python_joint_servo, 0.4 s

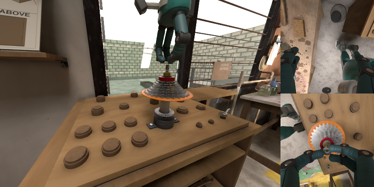R joints 113 90 -67 133 111 -92 92, 365 -234 187, 2 0 -100, 93 -37 2, 9, tips 0 -15 130, 12 11 131, -12 11 131. L joints 59 137 -7 111 -39 102 -63, 301 367 361, 0 0 -100, 0 -100 0, 126, tips 0 75 145, 12 -74 147, -12 -74 147. Torso joints 405. Base. Head -30 16. Camera 180 -47 181, 83 -48 -27, -50 -87 0
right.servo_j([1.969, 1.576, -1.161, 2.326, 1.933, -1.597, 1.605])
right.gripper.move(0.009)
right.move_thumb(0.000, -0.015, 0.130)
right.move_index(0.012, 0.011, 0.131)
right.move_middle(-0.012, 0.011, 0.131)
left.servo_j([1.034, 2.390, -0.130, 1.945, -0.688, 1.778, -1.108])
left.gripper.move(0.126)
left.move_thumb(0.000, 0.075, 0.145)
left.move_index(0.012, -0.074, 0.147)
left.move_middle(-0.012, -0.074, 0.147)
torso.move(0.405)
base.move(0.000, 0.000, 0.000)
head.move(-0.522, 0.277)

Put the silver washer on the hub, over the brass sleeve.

right.servo_j([1.952, 1.568, -1.171, 2.334, 1.911, -1.588, 1.612])
right.gripper.move(0.000)
right.move_thumb(0.000, -0.012, 0.128)
right.move_index(0.012, 0.008, 0.129)
right.move_middle(-0.012, 0.007, 0.129)
